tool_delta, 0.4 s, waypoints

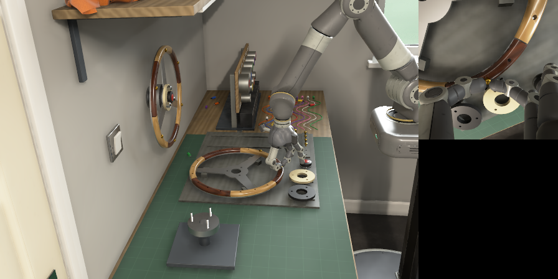R 230 824 1466, 0 100 2, 72 -1 69, 4, tips 0 -16 158, 30 106 171, 0 12 161, -30 94 176. Base. Camera 879, -2 43 90, 100 6 0

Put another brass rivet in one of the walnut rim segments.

R499500508500500500496t500505496i500502499m500490495r500500500 B500500500
